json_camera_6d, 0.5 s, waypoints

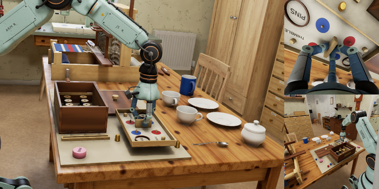R 4 96 1160, -11 95 30, -28 -32 91, 6, tips 0 -16 145, 5 6 142, -5 6 143. Base. Camera 524, 12 -94 -31
{"arm": {"position": [0.004, 0.096, 1.160], "rotation": [-0.955, -0.013, -0.296, -0.276, -0.319, 0.907], "gripper": 0.006, "thumb": [0.000, -0.016, 0.145], "index": [0.005, 0.006, 0.142], "middle": [-0.005, 0.006, 0.143]}, "base": [0.000, 0.000, 0.000]}

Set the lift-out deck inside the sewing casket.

{"arm": {"position": [-0.051, -0.002, 1.159], "rotation": [-0.955, -0.014, -0.296, -0.276, -0.319, 0.907], "gripper": 0.004, "thumb": [0.000, 0.003, 0.134], "index": [-0.011, -0.006, 0.129], "middle": [0.012, -0.007, 0.129]}, "base": [0.000, 0.000, 0.000]}
